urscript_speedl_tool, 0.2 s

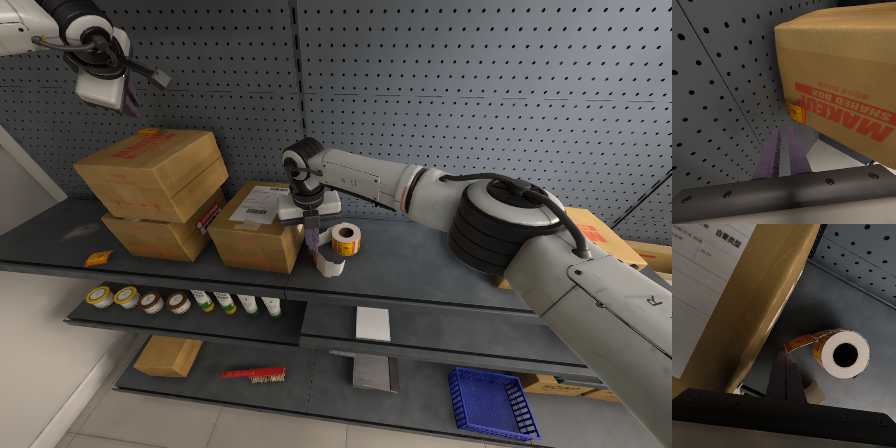R -60 432 397, -2 100 9, 98 0 21, 0. L -463 135 557, -49 58 65, -10 71 -70, 14. Base. Head 5 41. Camera 1370, 0 66 75, 100 0 0

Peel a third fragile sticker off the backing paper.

speedl(in_tool([0.000, 0.000, 0.000, 0.00, 0.00, 0.00]), a=5) # right
rq_move(255) # right
speedl(in_tool([-0.001, -0.017, -0.002, 0.00, 0.00, 0.00]), a=5) # left
rq_move(227) # left
set_base([0.000, 0.000, 0.00])
set_head([0.00, 0.00])
